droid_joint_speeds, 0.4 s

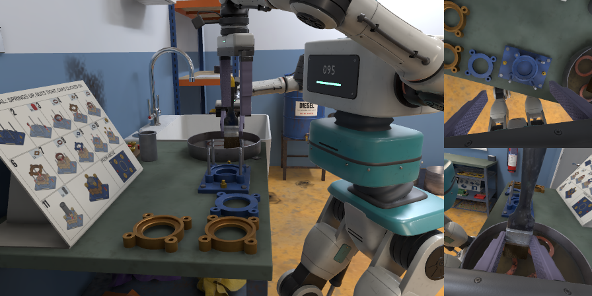R joints 108 125 -115 118 -39 72 -85, 285 -331 72, 35 84 -42, 92 -39 -1, 50. L joints 117 2 -85 84 -63 98 -95, 368 -61 204, 0 0 -100, 0 -100 0, 128. Torso joints 304. Base. Camera 648 726 331, -28 -92 -27, -95 30 -2

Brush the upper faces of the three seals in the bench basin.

[-0.16, 0.57, 0.13, 0.37, -0.08, 0.21, -0.06, 0.69, 0.00, 0.00, 0.00, -0.01, 0.00, 0.00, -0.01, 0.00, 0.001, 0.000, 0.000, 0.000]
